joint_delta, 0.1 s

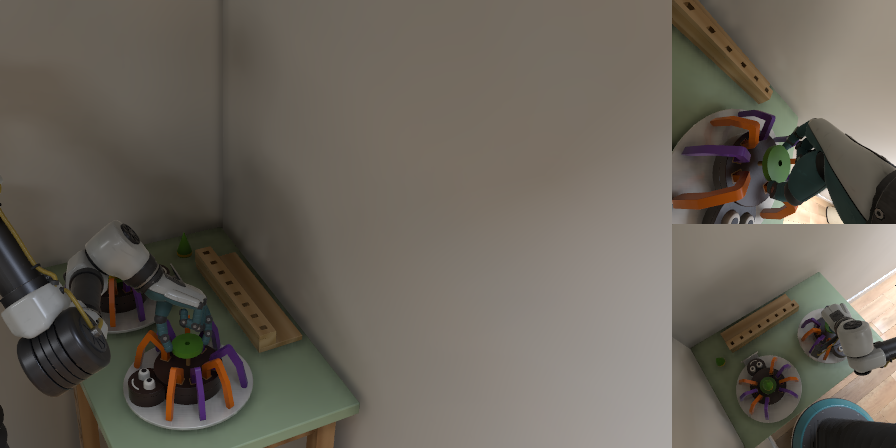R joints -36 41 122 -8 -93 77, 196 -473 107, -29 -18 -94, 49 -87 1, 34, tips 15 13 124, 15 79 125, 6 45 63, -10 43 56, -22 42 51. Torso joints 460. Base. Camera -977 -865 1156, 84 10 -54, 16 -98 7

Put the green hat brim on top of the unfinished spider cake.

R503497498498500497484t500511499i500490499m500500500r500499500l501500500 B500500500
